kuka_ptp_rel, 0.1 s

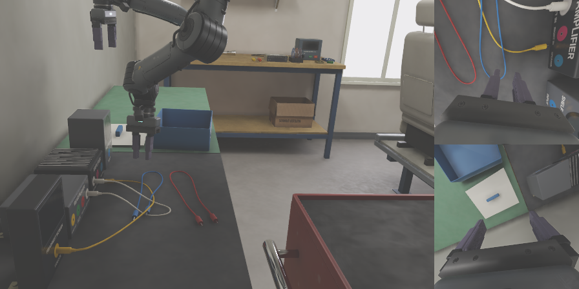R joints 28 -11 -29 84 11 -114 21, 515 3 375, 0 0 -100, 0 100 0, 94. L joints 0 32 -40 88 -48 -68 -2, 284 251 71, -1 19 -98, 100 2 0, 29. Torso joints 784. Base. Camera -149 1301 511, 17 -93 -33, -98 -20 4

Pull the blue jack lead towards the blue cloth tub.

L: PTP_REL {A1 0.13, A2 -0.75, A3 -0.06, A4 -0.59, A5 0.46, A6 0.00, A7 0.24}
